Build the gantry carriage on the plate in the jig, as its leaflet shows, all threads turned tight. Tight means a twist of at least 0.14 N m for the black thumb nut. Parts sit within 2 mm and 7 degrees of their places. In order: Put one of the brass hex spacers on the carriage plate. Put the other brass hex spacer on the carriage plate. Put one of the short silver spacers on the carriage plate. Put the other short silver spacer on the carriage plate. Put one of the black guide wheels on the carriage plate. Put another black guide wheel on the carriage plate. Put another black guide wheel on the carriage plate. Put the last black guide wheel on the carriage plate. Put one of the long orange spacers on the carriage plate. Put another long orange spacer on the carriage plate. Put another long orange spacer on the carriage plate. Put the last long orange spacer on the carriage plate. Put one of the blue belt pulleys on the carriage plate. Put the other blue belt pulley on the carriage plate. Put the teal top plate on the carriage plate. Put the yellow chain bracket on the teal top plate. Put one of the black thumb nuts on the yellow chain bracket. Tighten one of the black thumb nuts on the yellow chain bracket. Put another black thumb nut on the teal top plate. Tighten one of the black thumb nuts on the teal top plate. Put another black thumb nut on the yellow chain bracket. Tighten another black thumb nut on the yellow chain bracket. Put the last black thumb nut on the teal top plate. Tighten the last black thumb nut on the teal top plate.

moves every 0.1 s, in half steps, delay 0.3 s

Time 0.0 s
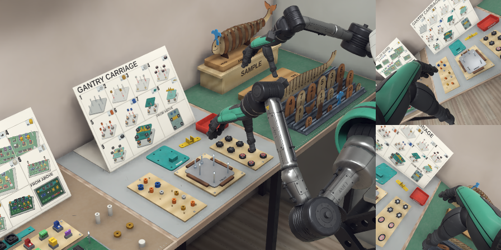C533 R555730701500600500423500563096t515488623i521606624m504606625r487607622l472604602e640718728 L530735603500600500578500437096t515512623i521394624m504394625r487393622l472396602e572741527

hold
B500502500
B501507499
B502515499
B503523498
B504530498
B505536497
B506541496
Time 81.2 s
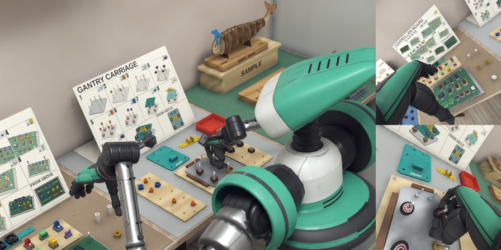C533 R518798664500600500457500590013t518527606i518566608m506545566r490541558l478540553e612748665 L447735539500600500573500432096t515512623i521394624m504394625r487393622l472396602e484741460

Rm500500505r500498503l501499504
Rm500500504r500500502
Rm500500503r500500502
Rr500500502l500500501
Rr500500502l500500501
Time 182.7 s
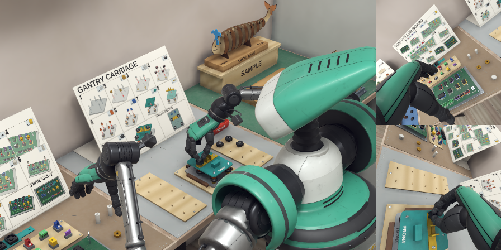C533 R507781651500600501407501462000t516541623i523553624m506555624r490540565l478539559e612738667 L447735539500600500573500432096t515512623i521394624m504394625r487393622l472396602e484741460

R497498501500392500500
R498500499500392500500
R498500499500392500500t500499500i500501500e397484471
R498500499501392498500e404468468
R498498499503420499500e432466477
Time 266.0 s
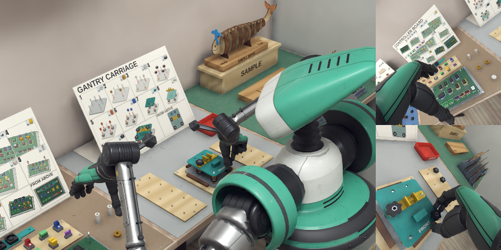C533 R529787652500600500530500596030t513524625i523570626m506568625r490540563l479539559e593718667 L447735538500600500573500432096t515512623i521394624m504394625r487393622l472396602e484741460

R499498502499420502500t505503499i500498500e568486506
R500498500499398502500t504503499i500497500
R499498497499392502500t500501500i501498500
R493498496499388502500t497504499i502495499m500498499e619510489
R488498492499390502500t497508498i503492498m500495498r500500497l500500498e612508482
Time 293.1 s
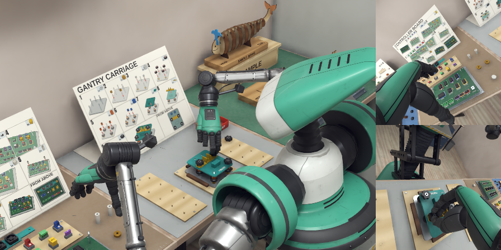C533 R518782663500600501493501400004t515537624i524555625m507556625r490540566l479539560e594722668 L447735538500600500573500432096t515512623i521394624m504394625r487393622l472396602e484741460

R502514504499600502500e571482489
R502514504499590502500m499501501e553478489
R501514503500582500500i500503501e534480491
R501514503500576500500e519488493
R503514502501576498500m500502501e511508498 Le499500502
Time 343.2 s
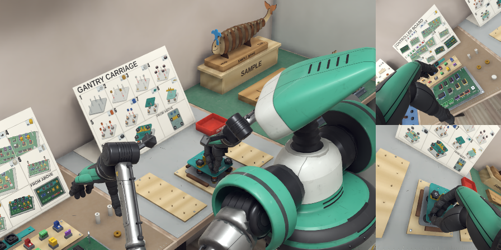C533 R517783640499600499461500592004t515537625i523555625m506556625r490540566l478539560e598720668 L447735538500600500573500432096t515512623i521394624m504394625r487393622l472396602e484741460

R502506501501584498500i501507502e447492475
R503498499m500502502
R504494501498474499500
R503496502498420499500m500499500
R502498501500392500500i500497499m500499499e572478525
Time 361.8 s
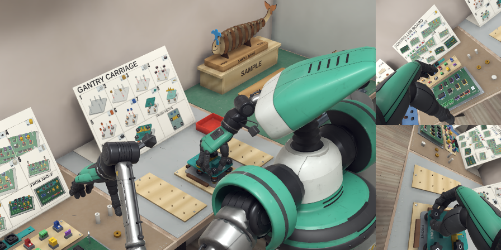C533 R517786641500600501408500461022t515528625i524565626m507564626r490540566l478539560e618714667 L447735539500600500573500432096t515512623i521394624m504394625r487393622l472396602e484741460

Rt502521493
R501500498500504500500t503522492i499488496m500491496r500500497l501500497
R501502498500524500500r500500497l501500497
R501502498500544500500r500500497
R501502498500552500500t505524492i497487496m500490496r500500497l500500498
R500502500500554500500t507527490i497486496m499488495r500500497l500500498
R500502500500556500500t508529488i497485495m499486494l500501498
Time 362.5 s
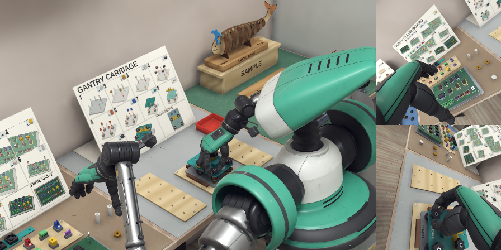C533 R517786641500600500405500468017t513531624i525564625m506563625r490540562l479539556e618714667 L447735539500600500573500432096t515512623i521394624m504394625r487393622l472396602e484741460

R500502500500556500500t511529488m499485493r500501498
R499502502503554499500l500501499
R499500502503554499500t514529488l500501499
R501500503500556500500i496487495r499501499e460494503
R501500503500556500500t515528489i496488495l500501499
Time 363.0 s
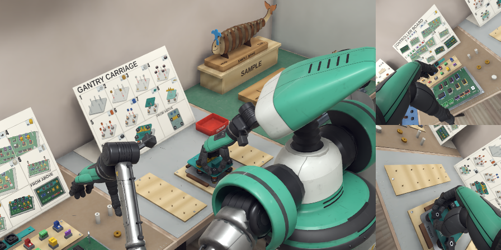C533 R517786640500600500401500517016t508532623i525561625m506564625r490540558l479540552e617714667 L447735538500600500573500432096t515512623i521394624m504394625r487393622l472396602e484741460

R501502503500556500500t516527489r500501499
R499500497500552500500t512520493i497489496m499491496
R499500497500534500500t504507498i499496499m500498499
Rt500499500i501499500m500504501r500499501l500499501
Rt501498500i501500500m500505501
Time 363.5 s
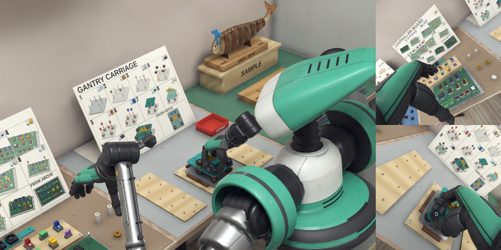C533 R517786641499600500422499562015t508533623i525563625m506561624r490541557l478541551e607713668 L447735539500600500573500432096t515512623i521394624m504394625r487393622l472396602e484741460

Rt501497500i500501500m500505501
Ri500502500m500504501
Rt502496500i500504499m500504500
Rt502496501i500504500m500502500
Rt501498500m501500500
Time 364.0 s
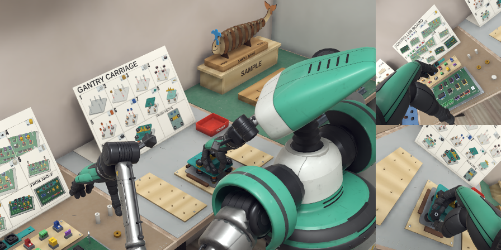C533 R517786640499600500432499573019t506530623i526564625m506565624r490540557l478541552e603713668 L447735539500600500573500432096t515512623i521394624m504394625r487393622l472396602e484741460

Rm500499500
Rm500499500
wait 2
R500500500499456497500e542498501
R500498500499412497500i501500500
R504498501500402500500e580502495
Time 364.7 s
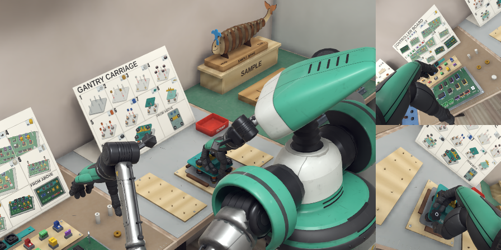C533 R517786640499600500432499573026t508527623i525568625m507567625r490540557l478541552e603713668 L447735538500600500573500432096t515512623i521394624m504394625r487393622l472396602e484741460

R503500502499410502500e553488492 Le501500498
R500500500499418502500t500499500
R497500501500424500500i499500500r500500501l501500501
R497498501500430500500e503510502
R499498502499440502500t507502502i498497501m500501501r500500508l501499507e498526503
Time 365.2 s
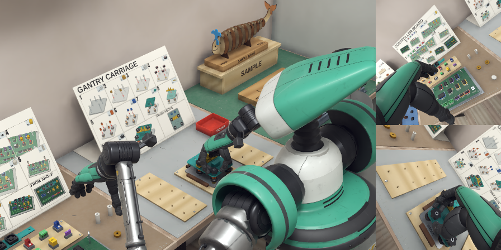C533 R518786640500600501401500517026t508527623i526568625m507567625r490540557l478541552e617712667 L447735539500600500573500432096t515512623i521394624m504394625r487393622l472396602e484741460

R502498501499466502500t507507502i498491501
R503498499499488502500t506503501i498498500m500498500l500499505
R501500498t503513496i498494497m499491497r500501500l499500500
Rt503522491i498489495m499487495r500500497l500500497
Rt503523492i499488496m499489496
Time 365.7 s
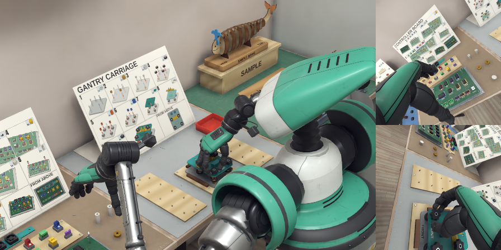C533 R517786641499600501407500462024t513528624i524566626m506568626r490540564l479539558e618715667 L447735539500600500573500432096t515512623i521394624m504394625r487393622l472396602e484740460

R500498500500508500500t502519494i499489497m500491497r500500497l501501497
R500500500500530500500t502518494r500500497
R501502498500550500500l501501498
R501502498501560498500i498490497r499500497l500500498
R500502500500562500500t506521493i498490497m500489496l500500498
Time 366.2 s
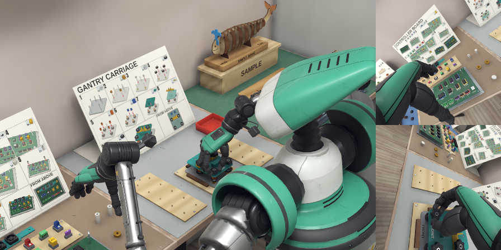C533 R517786641499600500407499463018t514531624i524564625m506563624r491540562l479540556e618715667 L447735539500600500573500432096t515512623i521394624m504394625r487393622l472396602e484741460

R502500501500562500500t508523491i497488496m499486494r500501497l500500498
R502500501500562500500t510526490i497487496m499486494r500501498l500501498
R500500500500562500500t512526490i497486495m499485494
R500500500500554500500t510517495i498491497m500491496
R501500498500532500500t504503499i499498499m500499499l500499501e475494503
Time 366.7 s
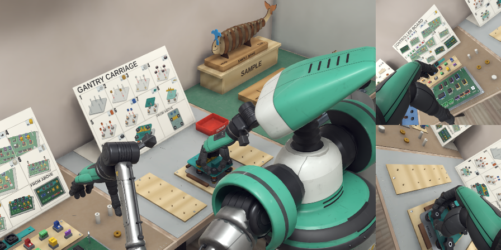C533 R517786640500600500401500514016t508532623i524563625m506563625r490541558l479540553e618714667 L447735539500600500573500432096t515512623i521394624m504394625r487393622l472396602e484741460

Rt502498500i500501500m500504501r500500501
Rt502497500i500502500m500504501
Rt503497500i500502500m500503500
R500500500i500502500m500503500
Rt501498500i500502500
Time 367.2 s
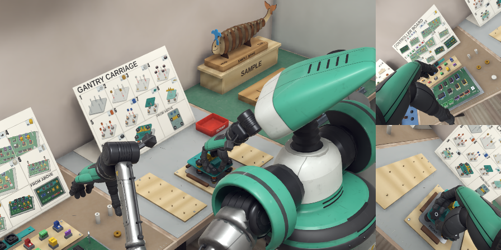C533 R517786641499600500413499549016t505532622i525564625m506563624r490541557l478540552e612715668 L447735539500600500573500432096t515512623i521394624m504394625r487393622l472396602e484741460

hold
hold
hold
R500486500i500501500
R500468500
R500448500500498500500t503499501r500500502l501500502
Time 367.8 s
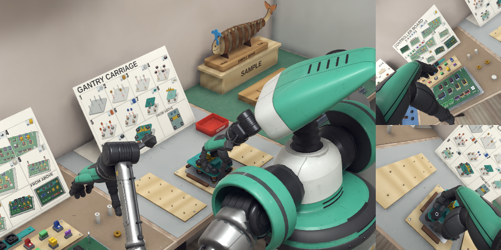C533 R517786640499600500413499549023t508529622i525567625m506567625r490541558l478540552e612714668 L447735539500600500573500432096t515512623i521394624m504394625r487393622l472396602e484741460

R503436499500494500500t505494502i499504501m500505501r500498503l501499504
R508422505500484500500t505490502i499508501m500509501r500499506l500499503e538472489
R516416513498476499500t504491501i499508500e554480487
R528424523500474500500m500505500l500500502
R543444533500474500500i500502500r500500502
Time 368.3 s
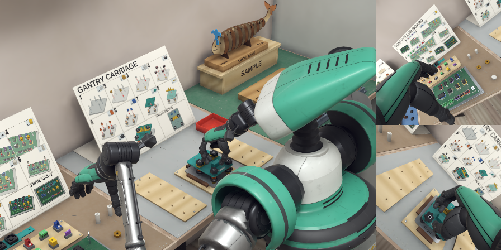C533 R517776640499600500412499547027t510527623i524569625m506568625r490540560l479540554e615711667 L447735539500600500573500432096t515512623i521394624m504394625r487393622l472396602e484741460

R549466539500478500500t501499500r500500502
R546488539500482500500l501500502
R535500530499488497500
R524504518
R511504509l500500501
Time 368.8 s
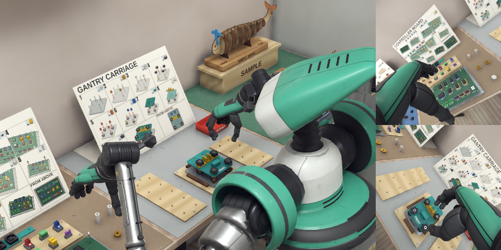C533 R526759647499600500404499526044t514518624i524577625m506576625r490540565l478539558e633713663 L447735539500600500573500432096t515512623i521394624m504394625r487393622l472396602e484741460

R503502502
hold
hold
hold
hold
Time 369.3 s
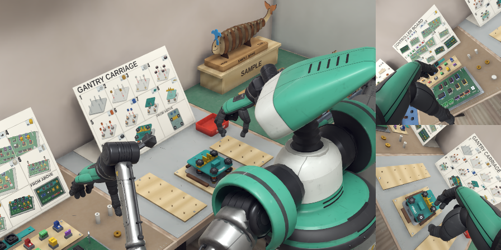C533 R532760652500600500402500521044t515518624i524577626m506576625r490540566l479539560e639717660 L447735539500600500573500432096t515512623i521394624m504394625r487393622l472396602e484741460

hold
hold
hold
hold
hold
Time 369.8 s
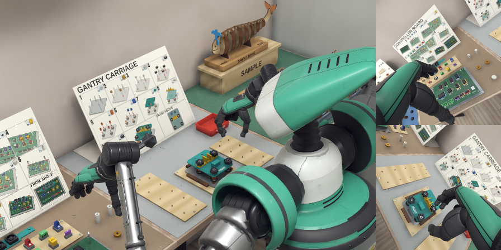C533 R532760652500600500402500521044t515518624i524577626m506576625r490540566l479539560e639717660 L447735539500600500573500432096t515512623i521394624m504394625r487393622l472396602e484741460

hold
hold
hold
hold
hold
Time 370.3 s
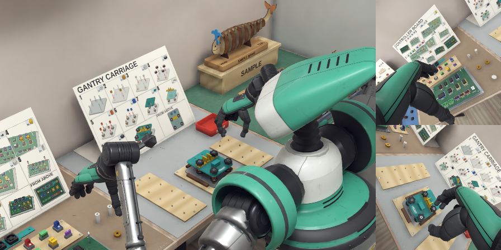C533 R532760652500600500402500521044t515518624i524577626m506576625r490540566l479539560e639717660 L447735539500600500573500432096t515512623i521394624m504394625r487393622l472396602e484741460

done
